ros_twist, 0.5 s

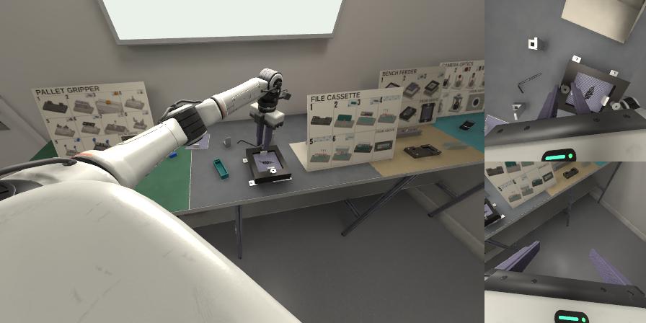R 326 -328 324, 56 4 -83, 0 -100 -5, 128. L 619 297 75, 0 0 -100, -25 -97 0, 30. Base. Head 36 45. Camera 135 48 513, 57 42 -71, 59 -80 0

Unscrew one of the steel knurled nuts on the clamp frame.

right_twist: {linear: {x: 0.000, y: 0.000, z: 0.000}, angular: {x: 0.00, y: 0.00, z: 0.00}}
right_gripper: {position: 0.128}
left_twist: {linear: {x: 0.000, y: -0.001, z: -0.001}, angular: {x: 0.01, y: 0.00, z: -2.16}}
left_gripper: {position: 0.030}
cmd_vel: {linear: {x: 0.000, y: 0.000}, angular: {z: 0.000}}
head: {pan: 0.00, tilt: 0.00}
